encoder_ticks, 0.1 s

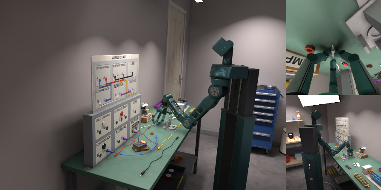R joints 63 30 103 -12 -101 -123, 334 -428 870, 42 2 -91, 43 88 21, 14, tips 0 -13 153, 9 5 152, -19 11 152. Torso joints 588. Base. Camera 1097 1207 1504, -35 -91 -21, -93 35 3
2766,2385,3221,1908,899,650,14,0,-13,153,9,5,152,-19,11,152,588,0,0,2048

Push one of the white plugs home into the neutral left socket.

2809,2422,3164,1964,860,612,0,0,-4,149,-1,-1,146,-19,11,152,588,0,0,2048
